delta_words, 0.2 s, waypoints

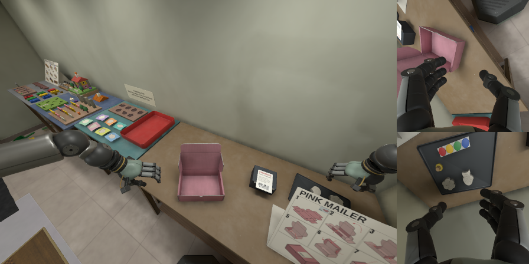R 634 543 288, 18 97 17, -68 0 74, 65, tips 0 -42 145, 23 41 147, 0 41 146, -23 41 147. L -209 540 294, 49 87 9, -85 50 -18, 65, tips 0 42 145, 23 -40 146, 0 -40 146, -23 -41 146. Base. Head 0 41. Camera 737, 0 66 75, 100 0 0

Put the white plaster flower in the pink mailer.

R right 14 down 18 away 2 tipnear 5 ccw 12 tipleft 3 open 14t500492500i500507500m500508500r500508500 L right 0 open 1t500500500i500500500m500500500 B500500500 E500501
